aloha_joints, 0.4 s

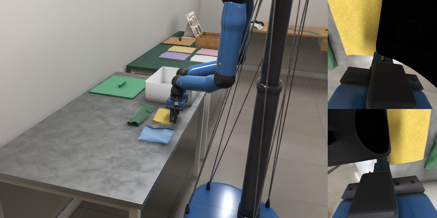R joints -27 -7 85 2 -73 -67, 360 -60 820, 7 8 -99, 99 7 8, 3. L joints -33 -6 83 -3 -74 -51, 353 51 814, 9 1 -100, -99 -8 -9, 11. Torso joints 842. Base. Camera -92 1762 1612, 26 -89 -38, -95 -30 4
[-0.578, -0.099, 1.453, -0.055, -1.284, -0.896, 0.12, -0.480, -0.118, 1.490, 0.040, -1.273, -1.178, 0.04, 0.842, 0.000, 0.000, 0.000]

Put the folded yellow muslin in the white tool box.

[-0.559, -0.102, 1.468, -0.037, -1.293, -0.928, 0.06, -0.475, -0.116, 1.509, 0.040, -1.295, -1.182, 0.00, 0.841, 0.000, 0.000, 0.000]
